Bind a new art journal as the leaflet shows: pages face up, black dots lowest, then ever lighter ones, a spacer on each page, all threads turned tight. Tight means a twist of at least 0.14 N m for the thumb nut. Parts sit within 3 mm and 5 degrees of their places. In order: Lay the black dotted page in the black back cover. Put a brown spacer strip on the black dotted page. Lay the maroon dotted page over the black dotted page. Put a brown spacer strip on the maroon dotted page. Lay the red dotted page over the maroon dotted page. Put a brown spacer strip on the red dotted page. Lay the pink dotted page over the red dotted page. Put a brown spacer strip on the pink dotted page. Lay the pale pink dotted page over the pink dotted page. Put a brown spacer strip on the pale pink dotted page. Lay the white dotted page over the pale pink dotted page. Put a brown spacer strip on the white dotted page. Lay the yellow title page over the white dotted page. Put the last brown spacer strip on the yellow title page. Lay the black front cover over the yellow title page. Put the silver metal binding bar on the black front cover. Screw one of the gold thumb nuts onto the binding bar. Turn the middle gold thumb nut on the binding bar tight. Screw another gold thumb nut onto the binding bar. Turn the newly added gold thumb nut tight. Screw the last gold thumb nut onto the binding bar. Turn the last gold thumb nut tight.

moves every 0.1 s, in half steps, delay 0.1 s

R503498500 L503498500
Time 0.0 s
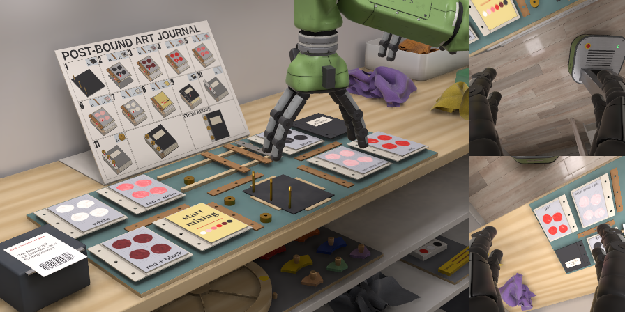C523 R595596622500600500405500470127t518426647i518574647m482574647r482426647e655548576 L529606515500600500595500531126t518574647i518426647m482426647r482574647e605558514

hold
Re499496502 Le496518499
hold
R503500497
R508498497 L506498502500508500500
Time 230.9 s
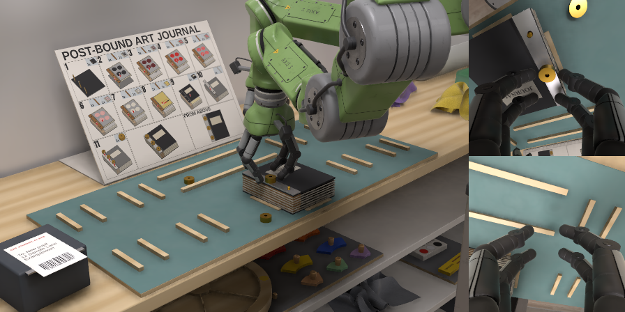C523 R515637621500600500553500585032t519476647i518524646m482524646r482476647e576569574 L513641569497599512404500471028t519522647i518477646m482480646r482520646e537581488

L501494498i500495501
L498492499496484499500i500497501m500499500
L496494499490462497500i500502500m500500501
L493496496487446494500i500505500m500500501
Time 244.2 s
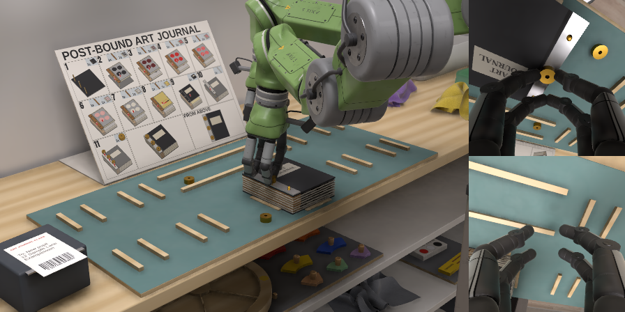C523 R515637621500600500553500585032t518476647i518524646m482524646r482476647e576569574 L510642566489599505460501408014t519515645i518485644m482495641r482505641e536576488

L505504504500546500500
L507504504500558500500
L507504504499560502500
L509504502499562502500
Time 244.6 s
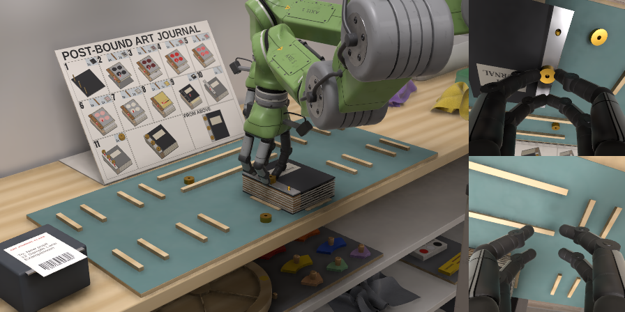C523 R515637621500600500553500585032t518476647i518524646m482524646r482476647e576569574 L511642568491599508434500425014t519515645i518485644m482495642r482505642e537577488

L509504502500562500500
L510504501500562500500
L510502501500558500500
L507502498500538500500
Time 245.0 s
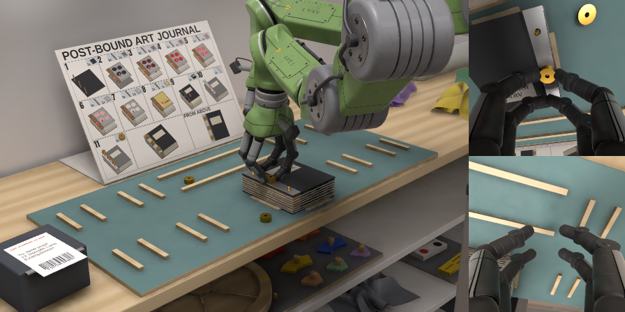C523 R515637621500600500553500585032t518476647i518524646m482524646r482476647e576569574 L512642569495599511408500460014t520515645i518485644m482495642r482505642e537578488

L504502498500516500500
L503502497
L503502497500502500500t499477489i501531484
Li501531484
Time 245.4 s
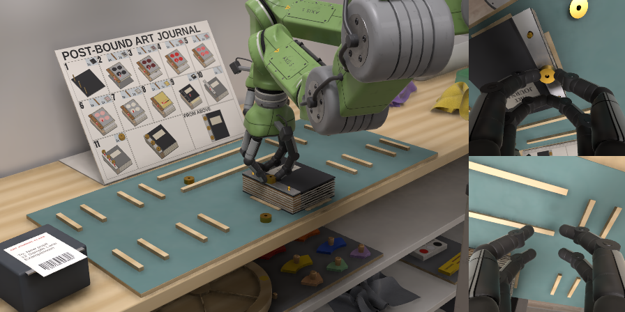C523 R515637621500600500553500585032t519476647i518524646m482524646r482476647e576569574 L513642569496599512404500470014t520515645i518485644m482495642r482505642e537579487

Lt499482492i501524489m500516491r500484491
Lt500494498i500509498m500506498r500494498
Lt500501500i500500501m500499500r500501500
Lt500501500i500499500m500499500r500501500
Lt500501500i500498500m500499500r500501500
Lt500502500i500497500m500498500r500502500
Li500497501
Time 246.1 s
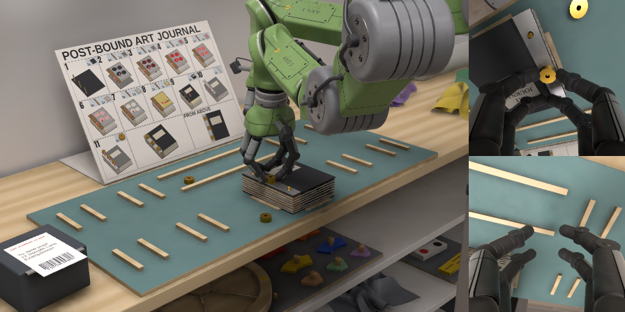C523 R515637621500600500553500585032t518476647i518524646m482524646r482476647e576569574 L513642569497599512404500471018t519518646i518484644m482493642r482508642e537579487

Lt500502499i500496500
Lt500500499i500496501
Li500496501
L501500498t500499500i500496501
L501494498
L501488498500496500500
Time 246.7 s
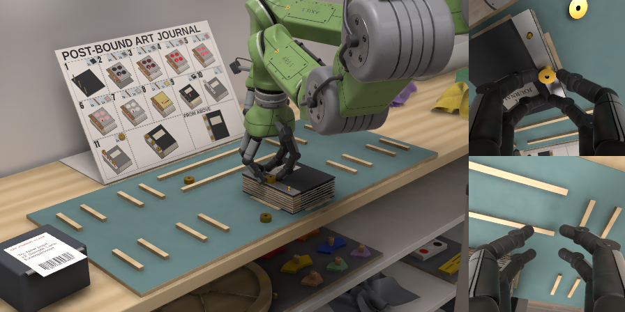C523 R515637621500600500553500585032t519476647i518524646m482524646r482476647e576569574 L513642569497599511404500471021t519519645i518481644m482491642r482509642e537579487

L498488499494476498500t500501500i500498501m500496500r500504500
L495494496488454495500t500502501i500501501m500492502r500508502
L491496498485442493500t499502501i500501501m500490503r500509503
L491496498487440491500t499502501i500501501m500491503r500508503
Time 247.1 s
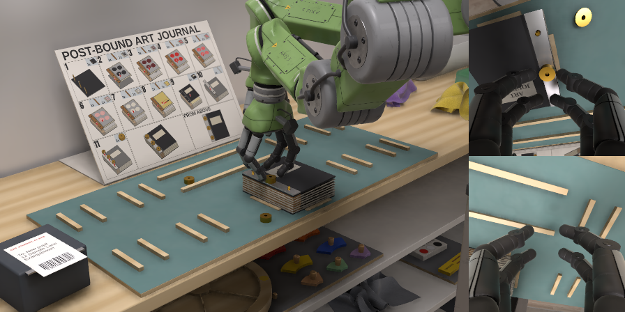C523 R515637621500600500553500585032t518476647i518524646m482524646r482476647e576569574 L512640568497600506413500451025t519520646i518479645m482487643r482514643e536577490

L494494495497438497500i500500501r500506503
L498496490506438508500i500499501m500497502e507502482
L500498487510440513500m500498501r500502501e511506472
L499498489510444513500e508502478
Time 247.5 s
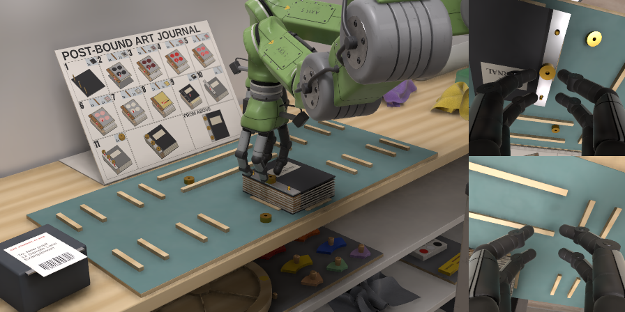C523 R515637621500600500553500585032t519476647i518524646m482524646r482476647e576569574 L511640567495600503442500418026t518521646i518479647m482479646r482521647e535575492

L500502494506464508500e505500488
L500508497502486504500
L500506500
hold
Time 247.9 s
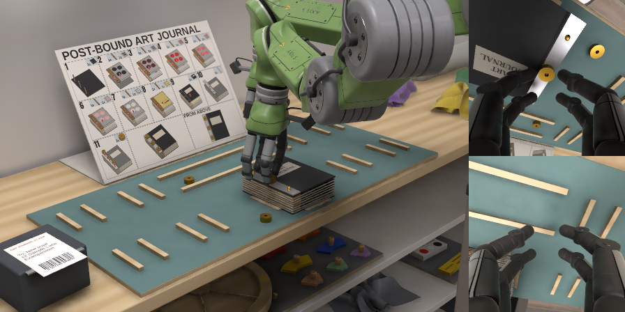C523 R515637621500600500553500585032t519476647i518524646m482524646r482476647e576569574 L510641566489599505461500408026t518521646i518478647m482479646r482521647e537575489

hold
hold
L503502497t500498500i500503500m500502500r500497500
L501506498t500492500i500509500m500508500r500495500
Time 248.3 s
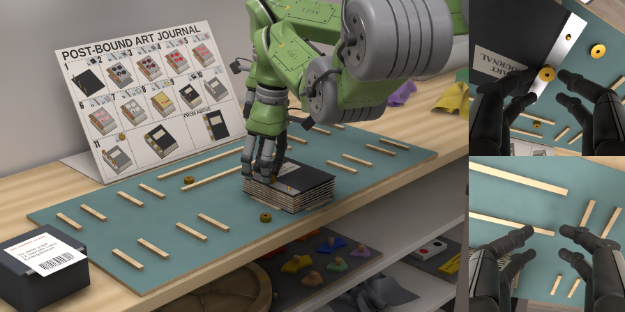C523 R515637621500600500553500585032t519476647i518524646m482524646r482476647e576569574 L510641566489599505461500408026t518521646i518478647m482479646r482521647e537575489

L501506498t500490500i500506500m500510500r500495500
L501506498t500495500i500505500m500505500r500495500
L500508497t500501500i500501500m500505500r500495500
L501510498t500498499m500501500r500497500
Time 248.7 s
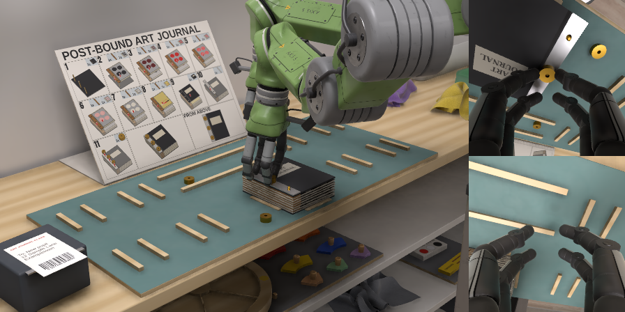C523 R515637621500600500553500585032t519476647i518524646m482524646r482476647e576569574 L510641566489599505461500408017t518517648i518483647m482487647r482516647e536576489

Lt500487495i500514495m500513495r500488495
L501508496t500477490i500525488m500524487r500476487
Lt500471485i500534482m500531480r500469481
L501506496500504500500i500532483m500525484r500476485
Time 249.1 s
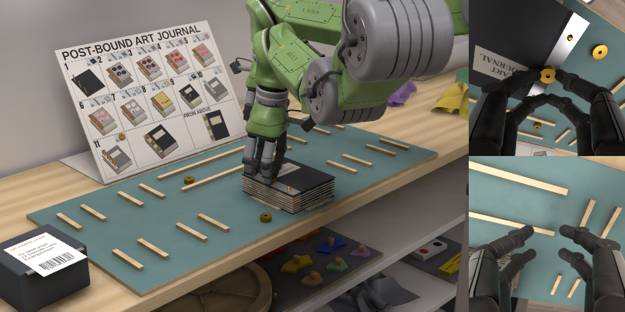C523 R515637621500600500553500585032t519476647i518524646m482524646r482476647e576569574 L510642566489599505461500408014t518516647i518485645m482495643r482506643e536576489

L503506500499524502500t500473486m500524485
L506506502499546502500i500533483
L507506504499560502500
L507506504500562500500
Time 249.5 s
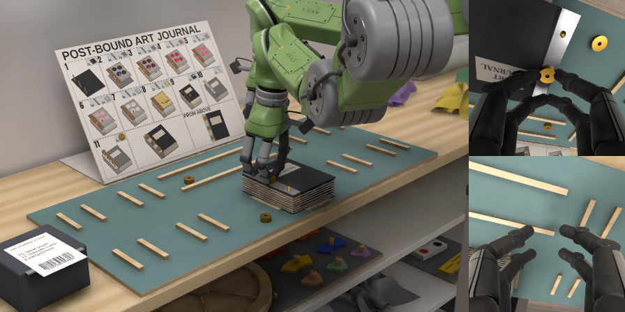C523 R515637621500600500553500585032t519476647i518524646m482524646r482476647e576569574 L510642567490599507442500418014t519515646i518485645m482496643r482506643e536576488

L509506502500562500500
L509506502500562500500
L510504501499562502500
L508504499499560502500
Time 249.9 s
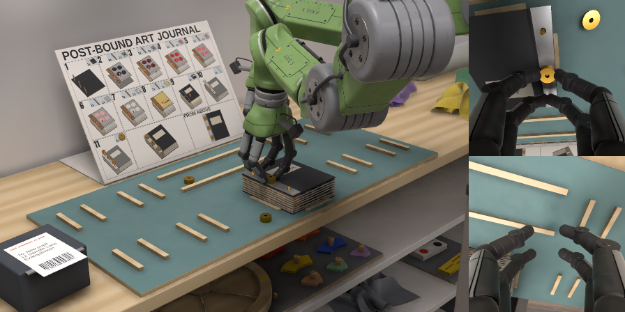C523 R515637621500600500553500585032t518476647i518524646m482524646r482476647e576569574 L512642568494599511413501450014t519515646i518485645m482496643r482506643e537578488

L507504498502540501500
hold
L503504497500504500500
hold
